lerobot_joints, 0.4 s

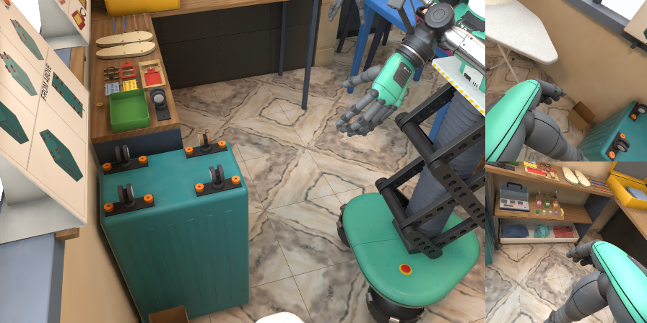R joints -33 14 74 132 67 -86 -2, 203 -506 966, 12 23 -97, 89 -46 1, 96, tips 15 -12 123, 21 106 124, 4 106 125, -13 107 122, -28 104 102. L joints 70 65 -57 135 -136 97 -34, 483 211 1110, 59 -40 -70, -36 -91 21, 96, tips 15 12 123, 21 -106 124, 4 -106 125, -13 -107 122, -28 -104 102. Torso joints 298. Base. Camera 779 840 1568, -9 -73 -68, -99 14 -2
{"right_j1.pos": -33.4, "right_j2.pos": 13.5, "right_j3.pos": 73.7, "right_j4.pos": 132.4, "right_j5.pos": 67.3, "right_j6.pos": -86.3, "right_j7.pos": -1.8, "right_grip.pos": 100, "right_thumb_x.pos": 15.0, "right_thumb_y.pos": -12.1, "right_thumb_z.pos": 123.0, "right_index_x.pos": 21.1, "right_index_y.pos": 105.7, "right_index_z.pos": 124.2, "right_middle_x.pos": 4.0, "right_middle_y.pos": 106.4, "right_middle_z.pos": 125.3, "right_ring_x.pos": -12.5, "right_ring_y.pos": 106.7, "right_ring_z.pos": 121.6, "right_little_x.pos": -28.1, "right_little_y.pos": 104.4, "right_little_z.pos": 102.2, "left_j1.pos": 70.2, "left_j2.pos": 65.5, "left_j3.pos": -57.3, "left_j4.pos": 135.2, "left_j5.pos": -136.1, "left_j6.pos": 96.6, "left_j7.pos": -34.4, "left_grip.pos": 100, "left_thumb_x.pos": 15.1, "left_thumb_y.pos": 12.0, "left_thumb_z.pos": 123.1, "left_index_x.pos": 21.1, "left_index_y.pos": -105.6, "left_index_z.pos": 124.2, "left_middle_x.pos": 4.0, "left_middle_y.pos": -106.2, "left_middle_z.pos": 125.3, "left_ring_x.pos": -12.6, "left_ring_y.pos": -106.9, "left_ring_z.pos": 121.5, "left_little_x.pos": -28.1, "left_little_y.pos": -104.4, "left_little_z.pos": 102.2, "t1.pos": 298.4, "forward.pos": 0.0, "left.pos": 0.0, "turn_left.pos": 0.0}

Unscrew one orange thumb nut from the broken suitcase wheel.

{"right_j1.pos": -33.4, "right_j2.pos": 13.5, "right_j3.pos": 73.7, "right_j4.pos": 132.7, "right_j5.pos": 67.1, "right_j6.pos": -86.3, "right_j7.pos": -1.6, "right_grip.pos": 100, "right_thumb_x.pos": 14.9, "right_thumb_y.pos": -12.0, "right_thumb_z.pos": 123.1, "right_index_x.pos": 21.1, "right_index_y.pos": 105.6, "right_index_z.pos": 124.3, "right_middle_x.pos": 3.9, "right_middle_y.pos": 106.3, "right_middle_z.pos": 125.3, "right_ring_x.pos": -12.6, "right_ring_y.pos": 106.7, "right_ring_z.pos": 121.6, "right_little_x.pos": -28.1, "right_little_y.pos": 104.3, "right_little_z.pos": 102.2, "left_j1.pos": 70.1, "left_j2.pos": 65.8, "left_j3.pos": -57.2, "left_j4.pos": 135.1, "left_j5.pos": -136.0, "left_j6.pos": 96.3, "left_j7.pos": -34.5, "left_grip.pos": 100, "left_thumb_x.pos": 15.1, "left_thumb_y.pos": 12.0, "left_thumb_z.pos": 123.1, "left_index_x.pos": 21.1, "left_index_y.pos": -105.6, "left_index_z.pos": 124.2, "left_middle_x.pos": 4.0, "left_middle_y.pos": -106.2, "left_middle_z.pos": 125.3, "left_ring_x.pos": -12.6, "left_ring_y.pos": -106.9, "left_ring_z.pos": 121.5, "left_little_x.pos": -28.1, "left_little_y.pos": -104.4, "left_little_z.pos": 102.2, "t1.pos": 298.4, "forward.pos": 85.5, "left.pos": -19.6, "turn_left.pos": 14.1}
